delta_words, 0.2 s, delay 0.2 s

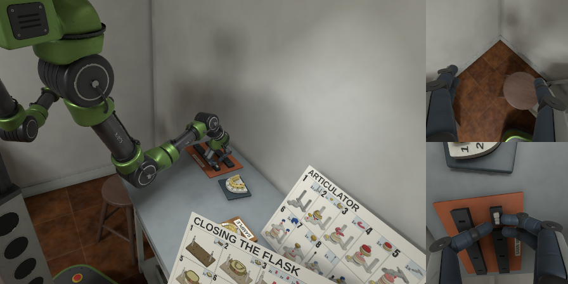R 87 806 1043, 0 100 0, -87 0 -49, 13, tips 0 -16 129, 12 14 131, -12 15 131. L -577 797 1398, 11 80 59, 95 9 -29, 126, tips 0 75 145, 12 -74 147, -12 -74 147. Base. Camera 849, 5 56 83, 100 -9 0

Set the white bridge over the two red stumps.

R right 1 down 21 near 1 tipaway 0 close 1t500500500i500500500m500500500 L right 0 tipaway 0 B500500500
